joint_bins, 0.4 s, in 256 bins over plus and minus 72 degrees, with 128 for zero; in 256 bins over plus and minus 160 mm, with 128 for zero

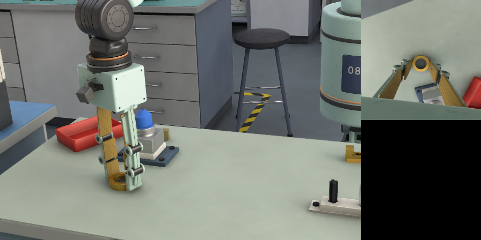R joints 25 61 70 0 49 -1, 913 -409 28, 0 0 -100, -41 -91 0, 59. Torso joints 156. Camera 1909 165 608, -85 -37 -38, -37 93 -6

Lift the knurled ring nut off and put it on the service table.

128 128 128 128 128 128 107 128
